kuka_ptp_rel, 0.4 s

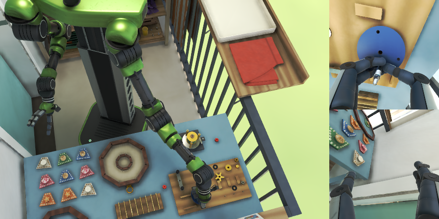R joints -10 -45 138 7 -49 12, 392 -168 153, 99 7 -15, 16 -25 95, 126, tips 0 -75 146, 12 74 147, -12 74 147. L joints 54 34 58 18 -60 158, 487 710 32, 1 -12 -99, 82 56 -6, 0, tips 0 6 129, 12 -6 130, -12 -6 130. Torso joints 683. Base. Camera 851 584 1674, -44 -9 -89, -27 96 3

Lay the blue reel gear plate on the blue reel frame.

L: PTP_REL {A1 0.80, A2 -5.11, A3 15.52, A4 -0.85, A5 -10.70, A6 0.79}
